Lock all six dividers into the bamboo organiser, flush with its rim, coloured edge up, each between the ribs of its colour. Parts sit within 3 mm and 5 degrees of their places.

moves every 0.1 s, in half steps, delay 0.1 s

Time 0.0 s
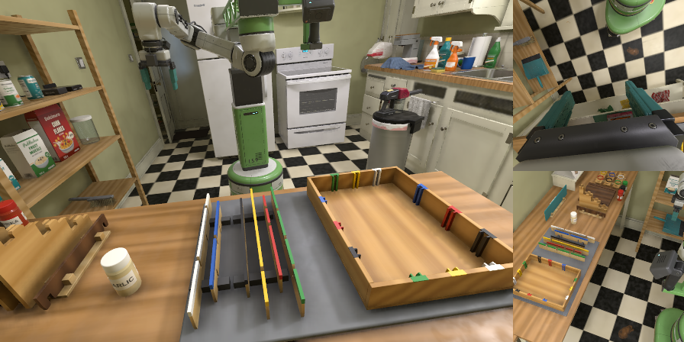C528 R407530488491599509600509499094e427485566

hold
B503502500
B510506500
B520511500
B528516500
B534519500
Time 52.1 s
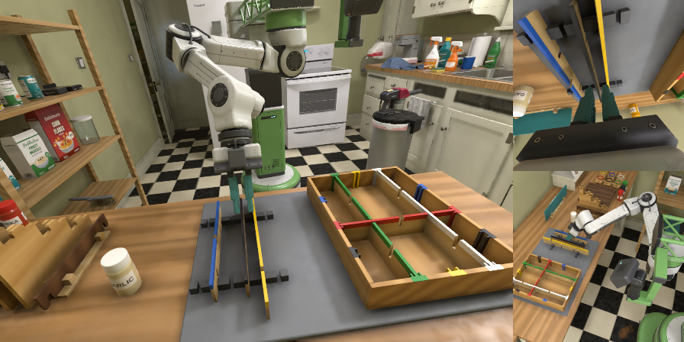C528 R484575347506586449599500511017e445498452

R446512497
R472508498496502501500
hold
R498500501500500500500
hold
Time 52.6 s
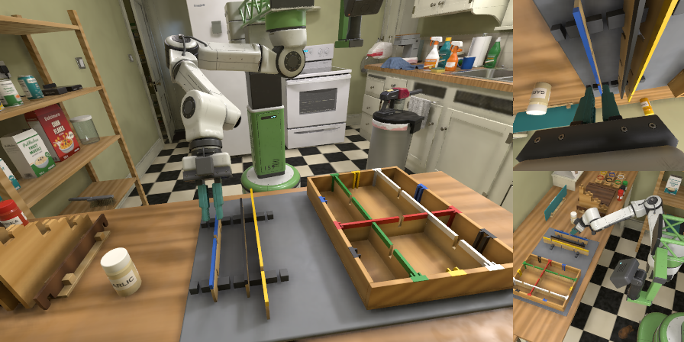C528 R474578346506583444600500510017e443502456

hold
R502508499
R502518499
R502526499
R500528500
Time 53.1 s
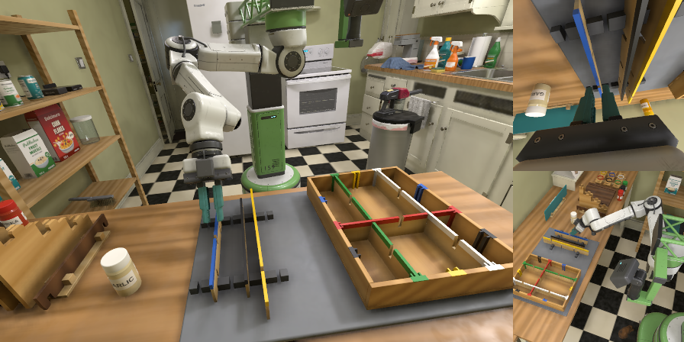C528 R474580346506583444599500510017e443504455

R500530500
R500528500e499516498
R500520500e500510497
R500512500
hold
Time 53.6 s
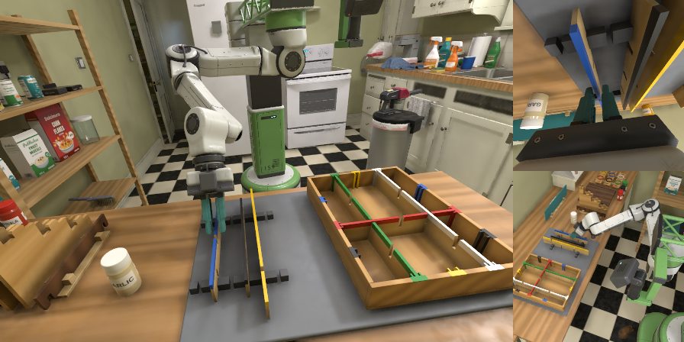C528 R474587346506583444599500510017e443509454

R498502501
R498500501500500500483
hold
hold
hold
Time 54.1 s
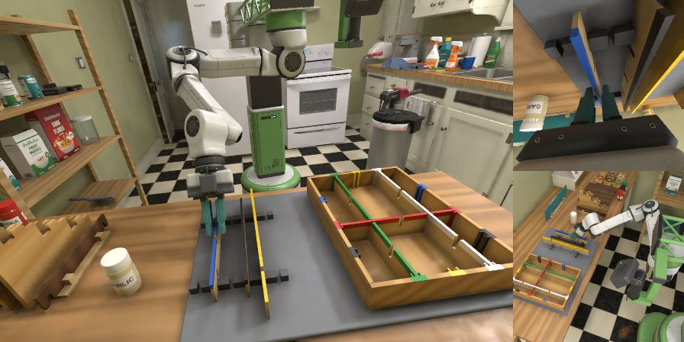C528 R474587346506583444599500510015e443509454

hold
hold
hold
hold
R500490500
R500478500
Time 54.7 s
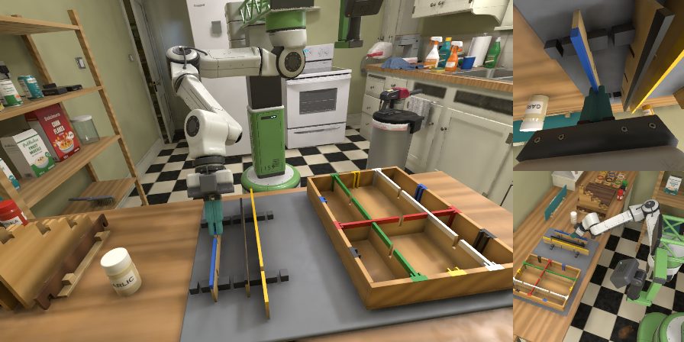C528 R474587346506583444599500510004e443509454

R500450500
R501428502
R501416502e508432507
R503422500500498500500e510432507
R517444503500492500500e509450506
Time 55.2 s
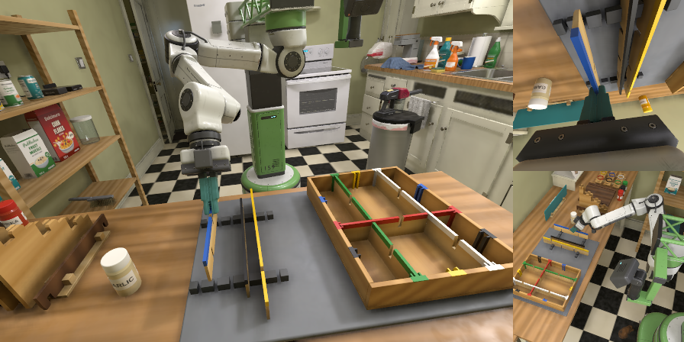C528 R474569346506583444599500511004e444495456

R533470508500482500500e506468505
R563486516500468500500e504482502
R588494522500454500500e505486496
R606498527500446500500e509488486
R614500528500440500500e512494476
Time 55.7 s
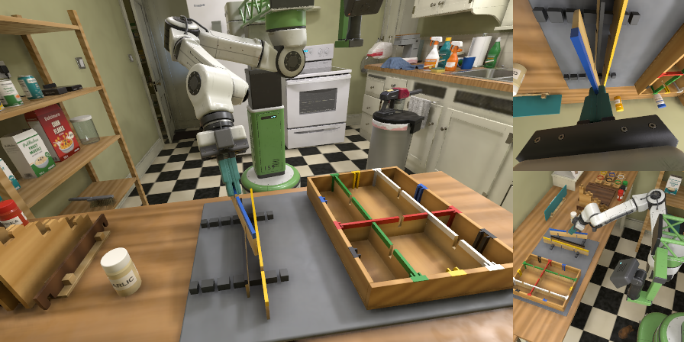C528 R492565351523583449591501542004e446489456

R620500529500438500500e512504472
R620500529499438498500e511514467
R622498528502438499500e514522458
R622500528502438499500e520532446
R622500528500438500500e525536440
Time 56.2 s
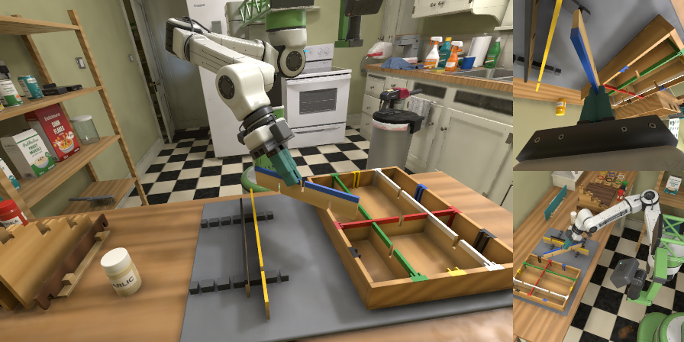C528 R525565359547583470554500584004e450493445

R619502527500440500500e533538434
R620506526500440500500e543540427
R618514526500440500500e552544422
R604520524500448500500e554542428
R583522519500458500500e551534441
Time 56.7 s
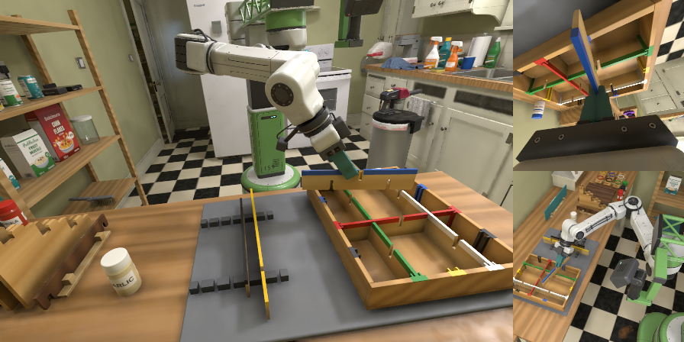C528 R555568366556583499503500600004e462504426

R553516511499474498500
R526508506499488498500
R508502501500496500500
hold
hold
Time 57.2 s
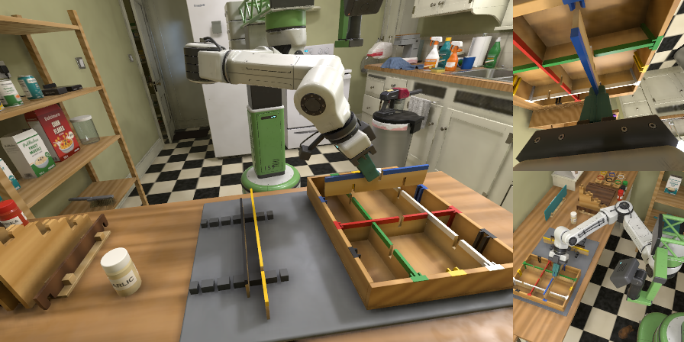C528 R563571368556583506490500599004e467507421

hold
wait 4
R497504500498500501500
R497508500
R498512501
R500514500
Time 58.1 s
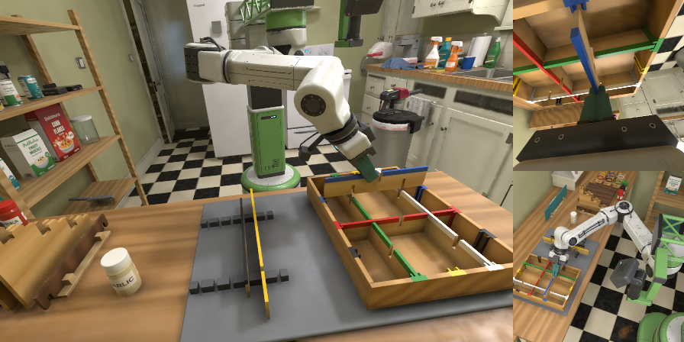C528 R562572368555583505490500599004e467508421

R500516500
R500516500
R500520500
R500524500
R500526500e505508494
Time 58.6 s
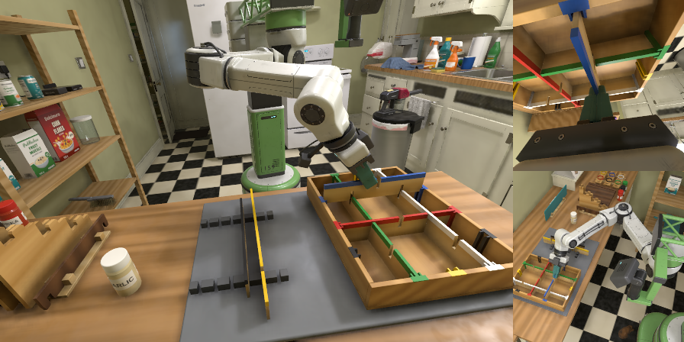C528 R562577368556583505490500599004e467512421

R500524500
R500522500
R500522500
R500520500
R500516500
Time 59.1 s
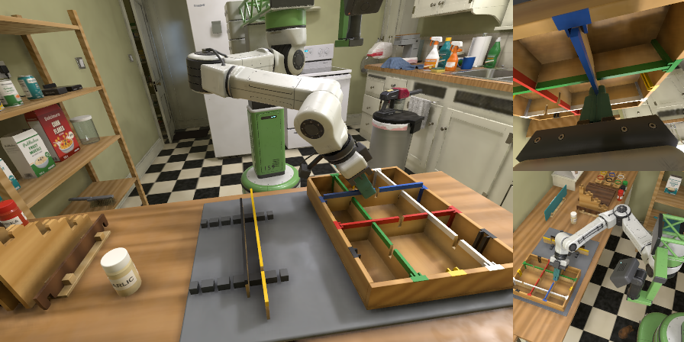C528 R563584368556583505490500599004e468514420

R500512500
R500508500
R500502500
R498500501
hold
R500498500
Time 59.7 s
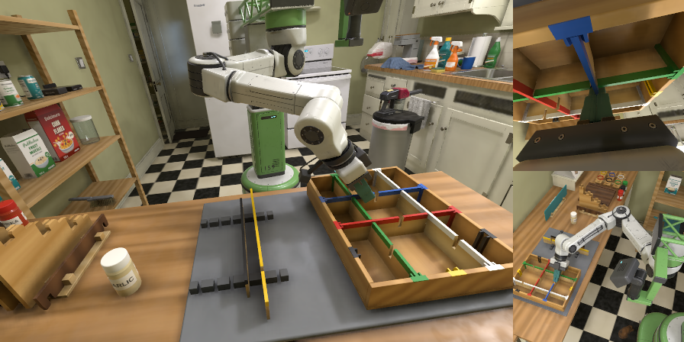C528 R562585368556583505490500599004e468516420

hold
hold
hold
R500500500500500500513
hold
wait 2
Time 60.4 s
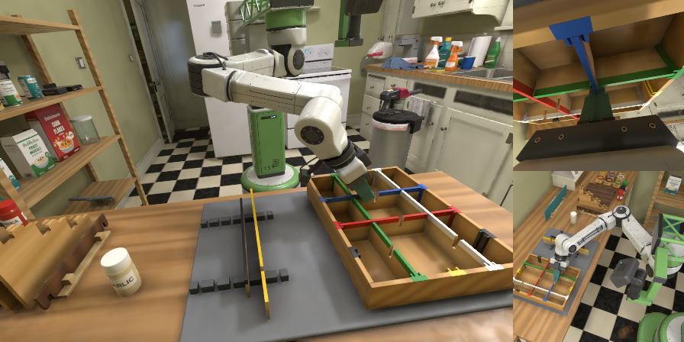C528 R562585368555583506490500599012e468516420

hold
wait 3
R500490500500500500496
R498476501
R497456500497498500500e497474502
R492442496494496499500e493464508
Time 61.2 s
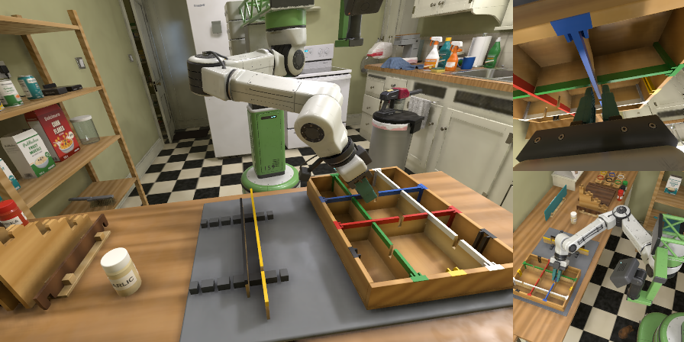C528 R562582368555583506489500599017e467513421

R476452490482488499500
R457470485466480498500
R435486475448470500500e450506551
R419494467433462507500e446512559
R408500465427458516500e445510567
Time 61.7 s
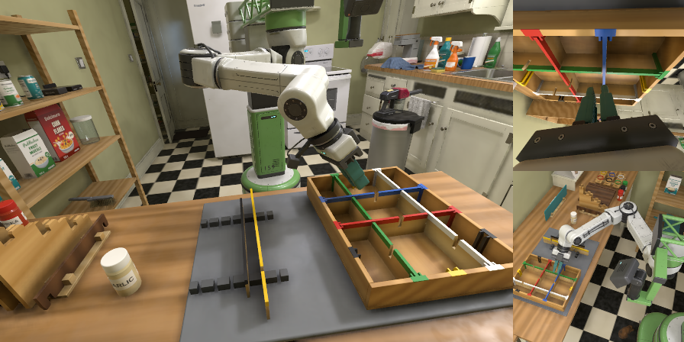C528 R551573363556582490472530591013e457511431

R405500465426458524500e453506564
R403500465429458535500e461502558
R401496463432458542500e466494555
R400500464439460552500e476488542
R400500464443462561500
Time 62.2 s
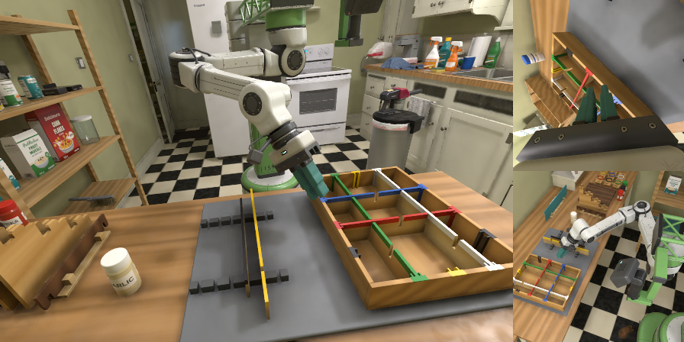C528 R526573353543579457430560539013e447511446

R399502467451462568500
R400508469460464571500
R413510472469470567500
R430514479480476557500
R455512486490486537500
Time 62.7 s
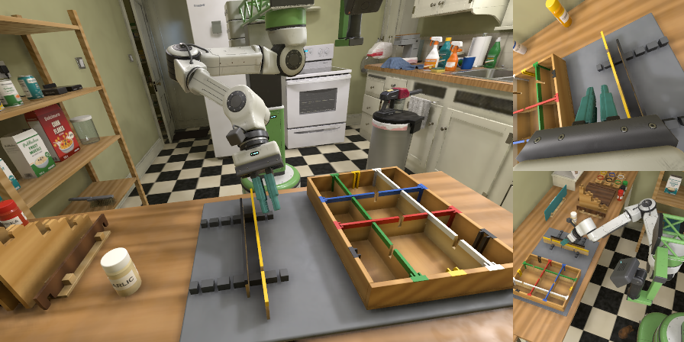C528 R501575345514576436401514495013e445507449

R475506493496494518500
R490502497499498508500
R497500500500500503500
hold
hold
